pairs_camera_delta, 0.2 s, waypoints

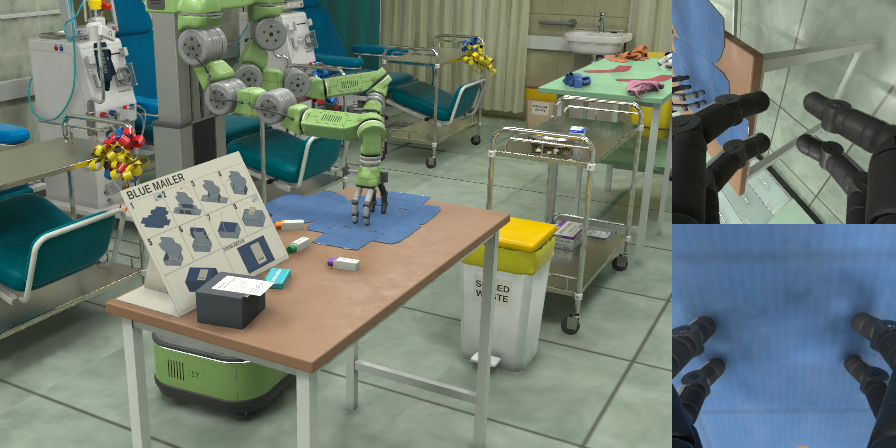R 98 -28 2507, 0 95 32, 45 -29 85, 99, tips 18 -58 147, 18 58 146, -18 57 146, -18 -58 146. L 107 -289 2981, -18 89 -41, 20 44 87, 24, tips 18 21 145, 18 -19 144, -18 -18 144, -18 18 144. Base. Camera 794, 0 -95 -32

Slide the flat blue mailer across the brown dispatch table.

R: position x=+0 y=+5 z=+2 rotation rx=-0.1 ry=+0.0 rz=-0.3 grip=+1 thumb thumb_x=+0 thumb_y=-1 thumb_z=+0 index index_x=+0 index_y=+1 index_z=+0 middle middle_x=+0 middle_y=+1 middle_z=+0 ring ring_x=+0 ring_y=-1 ring_z=+0 | L: position x=+0 y=+1 z=+0 rotation rx=-0.4 ry=+0.0 rz=+0.7 grip=+15 thumb thumb_x=+0 thumb_y=+6 thumb_z=+2 index index_x=+0 index_y=-9 index_z=+2 middle middle_x=+0 middle_y=-9 middle_z=+2 ring ring_x=+0 ring_y=+9 ring_z=+2 | base forward=+0 left=+0 turn_left=+0.0
